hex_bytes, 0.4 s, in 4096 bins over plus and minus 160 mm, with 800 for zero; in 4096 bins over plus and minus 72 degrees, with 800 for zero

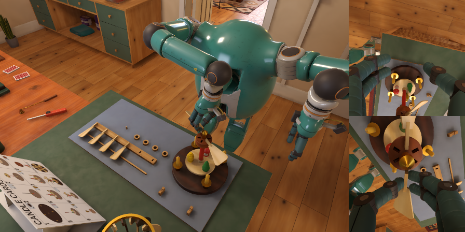R 97 597 572, -13 99 9, -84 -7 -54, 4, tips 0 -11 146, 12 8 146, -12 10 147. L 358 544 426, 0 100 0, -43 0 -90, 50, tips 0 34 145, 12 -33 147, -12 -33 147. Base. Camera 850, 0 69 72, 100 0 0

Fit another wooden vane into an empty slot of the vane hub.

81B8058488737A17D1FFF80080080080080080080080080080080080080080080099D800800800800800800800800800800800800
